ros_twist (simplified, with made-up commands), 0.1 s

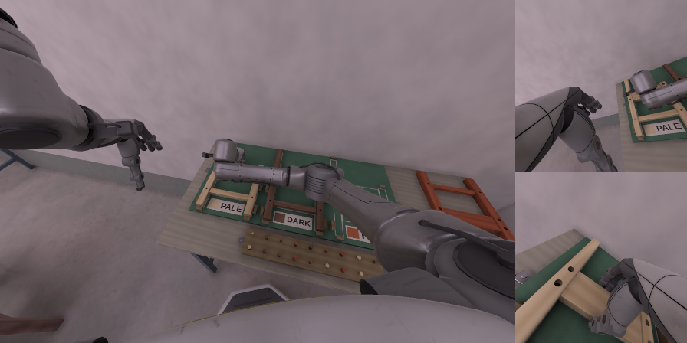R 688 -4 19, -2 1 -100, 92 -39 -2, 54, tips 13 15 134, 25 84 136, 6 85 136, -11 85 132. L 447 191 341, 0 0 -100, -100 0 0, 104, tips 9 10 133, 25 -112 135, 6 -113 135, -11 -113 131. Base. Camera 133 -12 638, 63 -11 -77, -17 -98 0

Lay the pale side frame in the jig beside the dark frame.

right_twist: {linear: {x: 0.000, y: -0.001, z: -0.005}, angular: {x: -0.02, y: -0.03, z: -0.04}}
right_gripper: {position: 0.039}
right_thumb: {thumb_x: -0.005, thumb_y: -0.140, thumb_z: 0.055}
right_index: {index_x: 0.004, index_y: 0.075, index_z: 0.020}
right_middle: {middle_x: 0.005, middle_y: 0.043, middle_z: 0.009}
right_ring: {ring_x: 0.002, ring_y: 0.026, ring_z: 0.006}
left_twist: {linear: {x: 0.000, y: 0.000, z: 0.000}, angular: {x: 0.00, y: 0.00, z: 0.00}}
left_gripper: {position: 0.104}
left_thumb: {thumb_x: 0.000, thumb_y: 0.000, thumb_z: 0.000}
left_index: {index_x: 0.000, index_y: 0.000, index_z: 0.000}
left_middle: {middle_x: 0.000, middle_y: 0.000, middle_z: 0.000}
left_ring: {ring_x: 0.000, ring_y: 0.000, ring_z: 0.000}
cmd_vel: {linear: {x: 0.000, y: 0.000}, angular: {z: 0.00}}
